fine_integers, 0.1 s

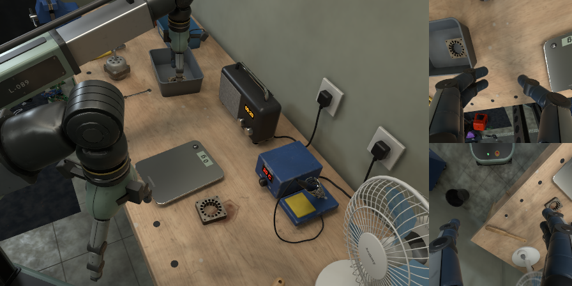R 530 67 308, 0 0 -100, 0 100 0, 126, tips 0 -75 146, 12 74 147, -12 74 147. L 387 667 196, -4 7 -100, 43 -90 -8, 47, tips 0 37 146, 12 -27 147, -12 -27 147. Camera 732 -189 830, -17 68 -71, 95 31 7
53035,6692,30801,10,31396,9,12610,0,-7487,14559,1151,7361,14675,-1151,7361,14675,38672,66726,19572,-29840,-6809,422,4689,0,3652,14592,1152,-2747,14685,-1152,-2748,14685

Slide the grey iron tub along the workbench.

53039,6673,30801,11,31396,15,12610,0,-7487,14559,1151,7360,14675,-1152,7360,14675,36592,71706,17048,-29090,-8543,503,3791,0,3252,14492,1151,-2347,14585,-1151,-2348,14585
